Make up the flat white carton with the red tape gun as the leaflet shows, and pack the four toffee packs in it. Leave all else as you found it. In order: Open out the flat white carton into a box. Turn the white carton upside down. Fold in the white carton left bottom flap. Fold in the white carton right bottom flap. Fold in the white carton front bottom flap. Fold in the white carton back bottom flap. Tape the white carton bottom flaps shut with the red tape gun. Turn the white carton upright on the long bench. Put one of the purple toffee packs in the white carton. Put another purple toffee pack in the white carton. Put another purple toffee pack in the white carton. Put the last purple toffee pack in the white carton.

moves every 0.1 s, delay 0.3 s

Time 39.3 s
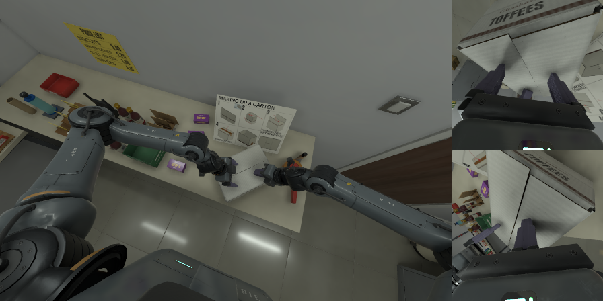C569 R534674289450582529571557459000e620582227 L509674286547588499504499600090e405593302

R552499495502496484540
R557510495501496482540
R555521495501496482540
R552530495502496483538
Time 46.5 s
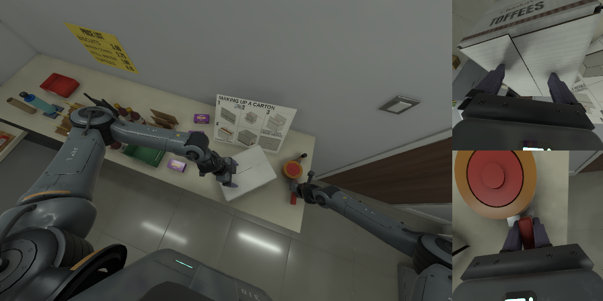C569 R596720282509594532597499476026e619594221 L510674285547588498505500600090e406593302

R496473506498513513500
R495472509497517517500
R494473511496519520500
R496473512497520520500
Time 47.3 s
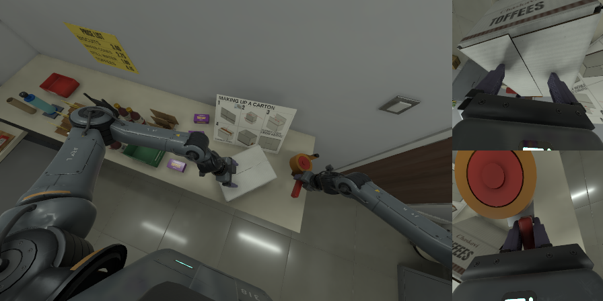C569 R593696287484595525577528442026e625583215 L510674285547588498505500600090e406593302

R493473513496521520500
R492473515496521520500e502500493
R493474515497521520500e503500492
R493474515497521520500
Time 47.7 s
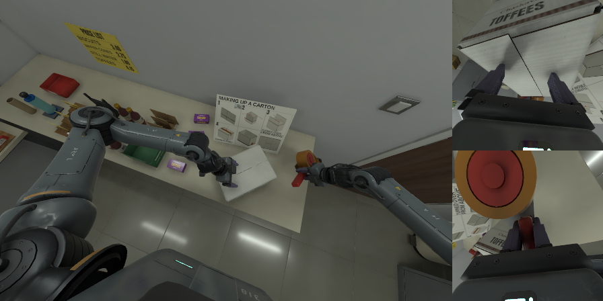C569 R590685292463589527543542420026e627582211 L510674285547588498505500600090e406593302

R492474514497520520500
R492474515497520520500
R492474515496521520500
R493474516496521520500
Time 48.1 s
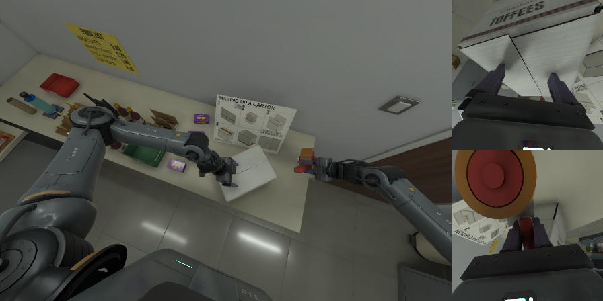C569 R587673299447577535501542409026e628583208 L510674285547588498505500600090e406593302

R495474516496521520500
R494474516496521520500
R494475516496521520500
R493476517496520520500
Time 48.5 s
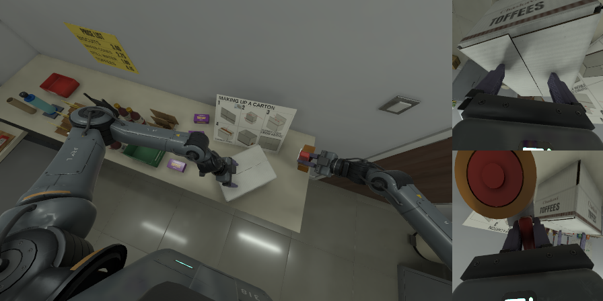C569 R583662306438562549461529413026e628585202 L510674285547588498505500600090e406593302

R492478518496521520500
R491480520496521520500
R489483521496521521500e497509501
R488485520496519519500e496510504
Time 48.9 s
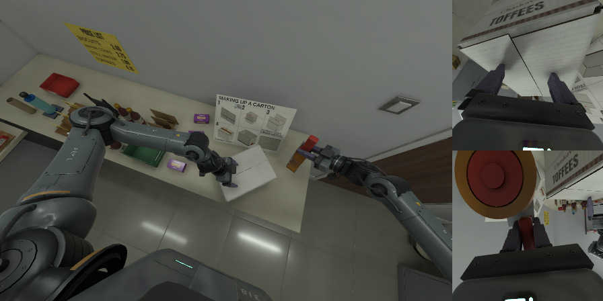C569 R580651314439546564429506429026e628589197 L510674285547588498505500600090e406593302

R493491512498512512500e497508502
hold
hold
hold
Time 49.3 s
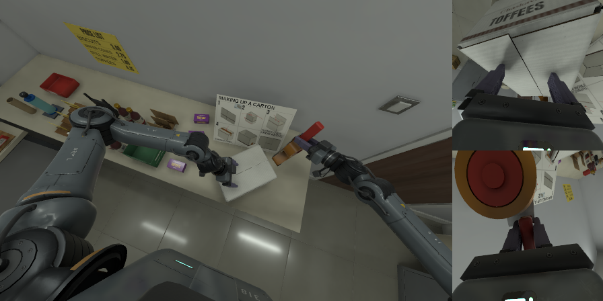C569 R575644323449534579414477455026e627593197 L510674285547588498505500600090e406593302

R494507496
R489513493
R487514492
R488509493
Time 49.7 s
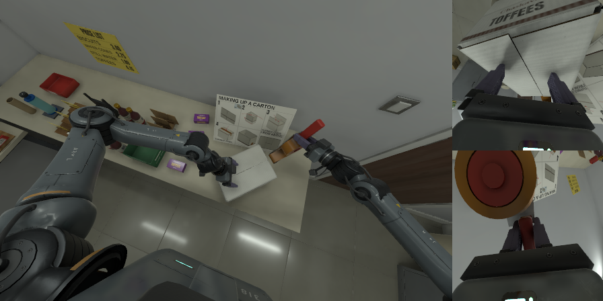C569 R575643324451533581413474458026e626594197 L510674285547588498505500600090e406593302

R490504493
R491500494
R492495495
R492492496
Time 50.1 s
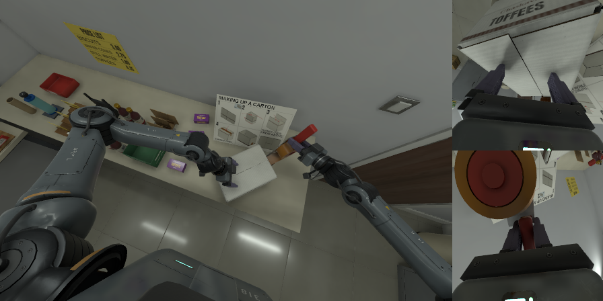C569 R570648321451532581413474458026e625597197 L510674285547588498505500600090e406593302

R493487497
R495483498
R496481498
R497482498
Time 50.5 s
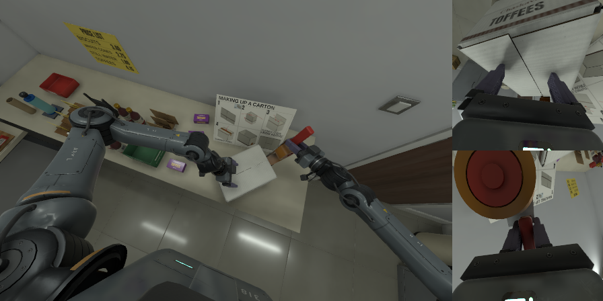C569 R567647319453533582412477458026e626597196 L510674285547588498505500600090e406593302

R496482498
R495482498499499503500
R492483497499499502500
R490486496500499501500
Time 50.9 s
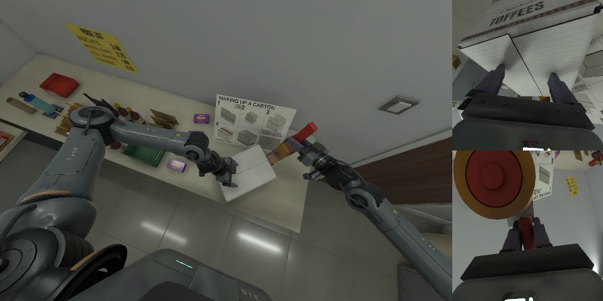C569 R567639319453533582412477458026e627594195 L510674285547588498505500600090e406593302

R486490494501499500500
R483494492500499499500
R481497490500499498500
R478498489501498498500
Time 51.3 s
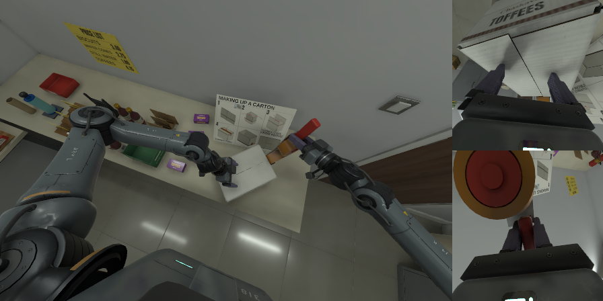C569 R565632318454533582411480458026e628591194 L510674285547588498505500600090e406593302

R474499487501499497500
R470501486501499496500e498503505
R467504484502498495500
R466506483501498495500
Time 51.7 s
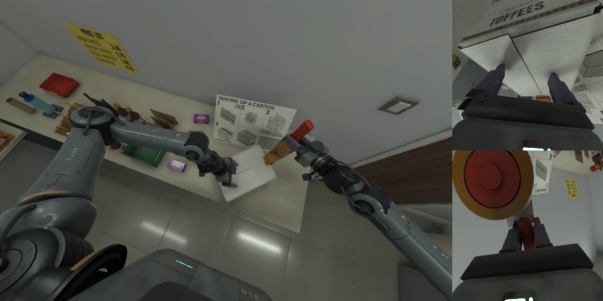C569 R559629315456533584410490457027e628591193 L509674285547588498505500600090e406593302

R465507482501499496500
R466506483501499496500
R466506483500498496500
R465504483500498496500
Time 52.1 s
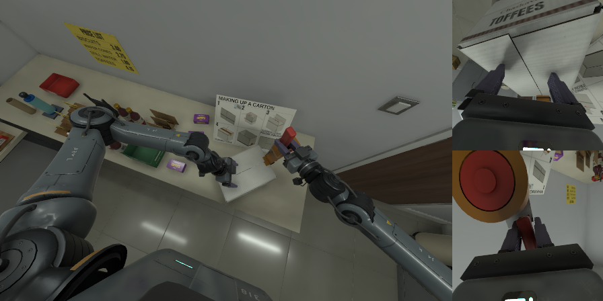C569 R548628310461533586410505457030e627594195 L509674285547588498505500600090e406593302

R466503483501499496500
R466503483501499496500
R467504483501499495500e485523511
R469505485501499494500
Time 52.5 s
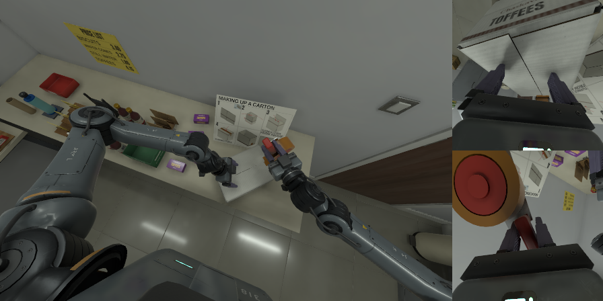C569 R536629305466533588412521458034e623601198 L509674285547588498505500600090e406593302

R470505485502500494500
R470505484502500493500
R470505484502500493500
R472504486502500494500 L499504499500501500460
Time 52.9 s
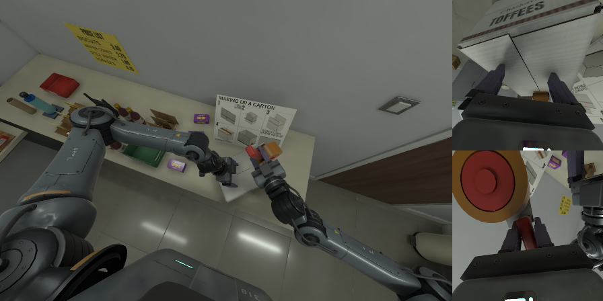C569 R523628299469531590415534459029e616612202 L510674285547588498505500600090e406593302

R482504491501500497500 L498498502500503499460
R492503496500500500500 L497492507499505498460
L498489516499509495500
L496492522498512492460
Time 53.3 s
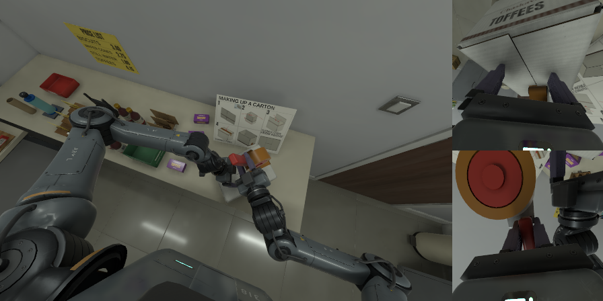C569 R512629292473530592420547462026e601628205 L510674285547588498505500600090e406593302

L494496525498513490469
L494499524498513490500
L496503519499510492500
L498507513499507495500
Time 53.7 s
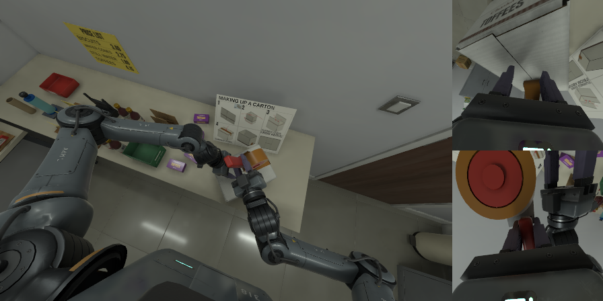C569 R510629292474530592421548462026e598630205 L508670291553584490517501598050e400590301

L499511506
L501513501500501499500
L501509499
hold
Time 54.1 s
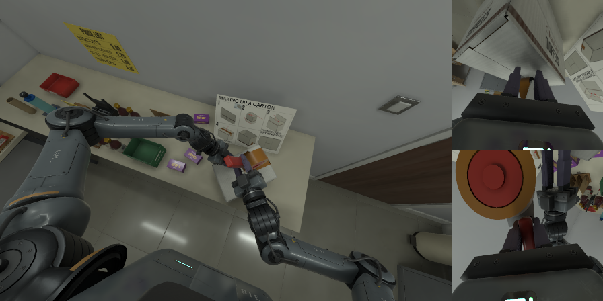C569 R510629292474530592421548462026e598630205 L506672300560577479533500594030e396590299

hold
R489506494501500497500
R478509489503500493500
R472510486503500493500e461525498
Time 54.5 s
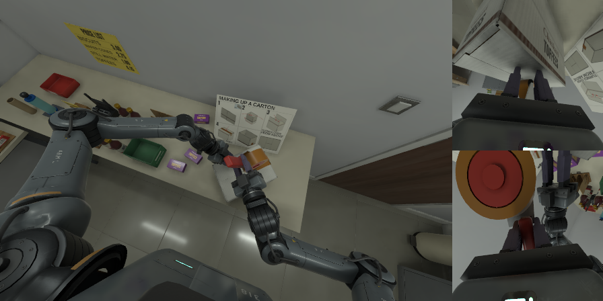C569 R510629292474530592421547462026e599630205 L506673300561576478534500594030e396591299

R473510486502500494500
R473511486502499494500e463519490
R472511486502499495500e462520478
R472510486502500495500e460518468
